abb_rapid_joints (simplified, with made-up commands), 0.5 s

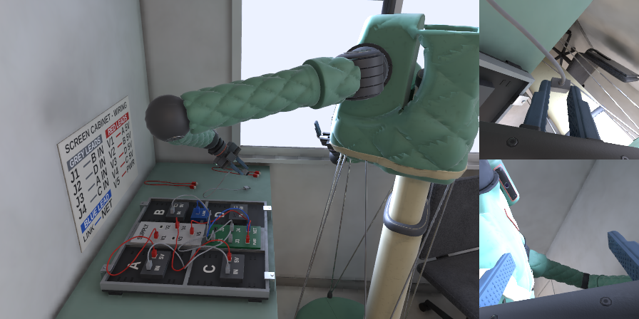R joints -45 29 -11 131 -8 76 58, 244 -189 1178, 20 47 86, 98 -15 -14, 110. L joints 80 49 -114 115 118 -58 16, 506 122 1025, -54 -43 -72, -32 -69 65, 21. Torso joints 932. Base. Camera -108 1272 1664, 44 -80 -41, -87 -48 1
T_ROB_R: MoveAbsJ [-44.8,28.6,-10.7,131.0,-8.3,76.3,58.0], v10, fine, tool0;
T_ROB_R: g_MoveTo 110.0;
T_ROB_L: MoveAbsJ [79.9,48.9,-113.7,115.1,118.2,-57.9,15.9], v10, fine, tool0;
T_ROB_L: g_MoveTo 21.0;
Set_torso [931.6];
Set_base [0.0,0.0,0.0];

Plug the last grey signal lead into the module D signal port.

T_ROB_R: MoveAbsJ [-44.7,28.6,-10.7,130.9,-8.2,76.3,58.0], v10, fine, tool0;
T_ROB_L: MoveAbsJ [77.7,55.6,-109.0,117.8,115.5,-65.1,-25.9], v150, fine, tool0;
T_ROB_L: g_MoveTo 0.0;
Set_torso [932.5];
